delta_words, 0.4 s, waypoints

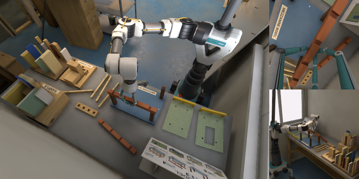R -60 751 370, -5 99 -9, -45 -10 -88, 21, tips 0 -30 198, 8 8 199, -7 8 200. Base. Camera 927, -4 85 52, 100 5 0

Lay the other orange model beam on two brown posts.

R right 0 tipnear 1 open 33t500492501i518508500m480508500 B500500500
